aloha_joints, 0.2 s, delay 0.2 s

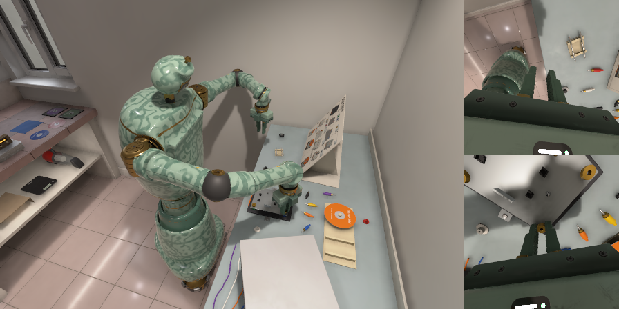R joints 104 15 -111 70 -105 86 -112, 586 -99 43, 0 0 -100, 65 76 0, 14. L joints 93 73 -79 129 129 -116 -21, 393 313 133, 1 0 -100, 91 -42 1, 21. Torso joints 269. Base. Camera 617 -753 857, -27 73 -63, 95 31 -5
[1.631, 1.275, -1.381, 2.244, 2.250, -2.022, -0.365, 0.19, 1.810, 0.269, -1.941, 1.217, -1.825, 1.496, -1.961, 0.13, 0.269, 0.000, 0.000, 0.000]

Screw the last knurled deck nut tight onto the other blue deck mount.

[1.631, 1.275, -1.381, 2.244, 2.249, -2.021, -0.366, 0.19, 1.762, 0.281, -1.855, 1.209, -1.920, 1.565, -1.069, 0.08, 0.269, 0.000, 0.000, 0.000]
